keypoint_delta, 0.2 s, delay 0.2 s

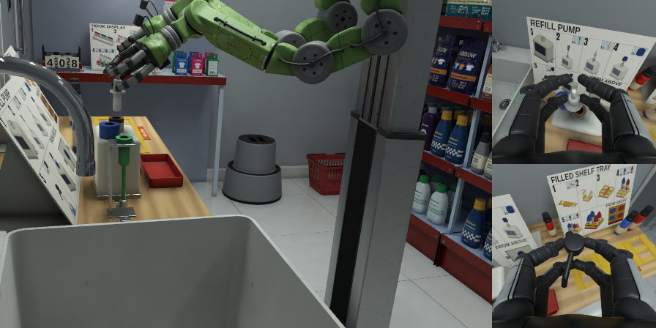R -336 179 1545, -78 63 1, 1 0 100, 23, tips 18 -19 146, 18 21 146, -18 5 141, -18 -5 141. L -294 204 1218, -72 57 -40, -49 0 87, 8, tips 18 13 146, 18 -12 145, -18 -16 147, -18 16 147. Base. Camera 490, 3 31 95, 100 -8 0

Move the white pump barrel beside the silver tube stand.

R500500499501499515501499486t500536480i501450464m500469479r500531479 L528500417502500496503500497t500500499i500500500m500506498r500494498 B500500500
